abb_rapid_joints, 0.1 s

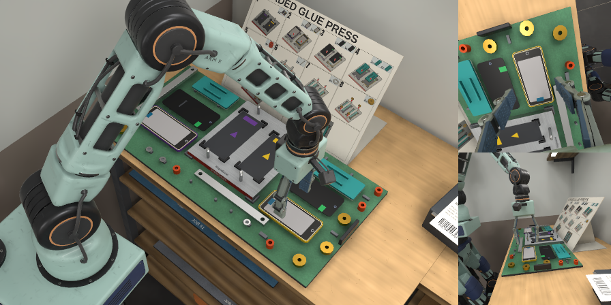R joints 26 31 -8 111 7 39 59, 420 -245 96, 1 0 -100, -99 13 -1, 78. Torso joints 411. Base. Camera -250 -516 1137, 52 34 -78, 56 -83 1
MoveAbsJ [26.2,30.9,-7.7,110.6,7.1,38.7,58.9], vmax, fine, tool0;
g_MoveTo 78.1;
Set_torso [410.5];
Set_base [0.0,0.0,0.0];

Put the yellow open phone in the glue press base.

MoveAbsJ [26.4,31.8,-7.6,110.5,7.3,37.9,58.6], vmax, fine, tool0;
